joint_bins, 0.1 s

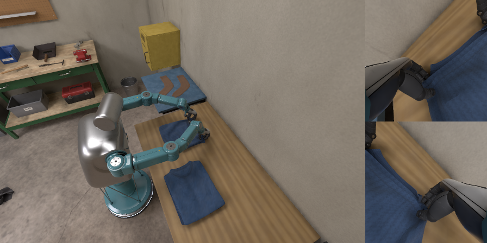R joints 102 10 -98 47 75 -60 44, 724 -107 820, -14 0 -99, 99 -1 -14, 21, tips 15 26 125, 21 62 126, 4 61 126. L joints 101 11 -95 47 72 -61 42, 724 112 819, -14 0 -99, -99 0 14, 20, tips 15 -26 124, 21 -64 125, 4 -59 126. Torso joints 180. Base. Camera 268 -788 1924, 26 62 -75, 91 -40 -2

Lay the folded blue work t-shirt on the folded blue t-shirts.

128 129 128 129 129 127 128 21 128 129 128 128 127 128 128 127 128 128 128 128 129 128 127 128 3 128 127 128 128 129 128 128 129 128 128 128 128 128
